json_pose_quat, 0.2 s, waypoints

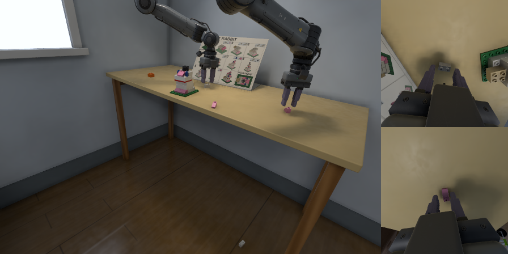R 336 -490 779, -1 0 -100, 57 -82 -1, 30. L 364 -42 782, 0 0 -100, -94 34 0, 46. Base. Camera -490 -669 1026, 67 58 -46, 67 -74 5
{"right": {"position": [0.336, -0.490, 0.779], "rotation": [0.003, -0.953, -0.301, 0.003], "gripper": 0.030}, "left": {"position": [0.364, -0.042, 0.782], "rotation": [0.001, 0.577, -0.817, -0.002], "gripper": 0.046}, "base": [0.000, 0.000, 0.000]}

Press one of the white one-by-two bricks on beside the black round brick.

{"right": {"rotation": [0.002, -0.953, -0.304, 0.003]}, "left": {"position": [0.364, -0.042, 0.768], "rotation": [0.000, 0.581, -0.814, -0.002]}}
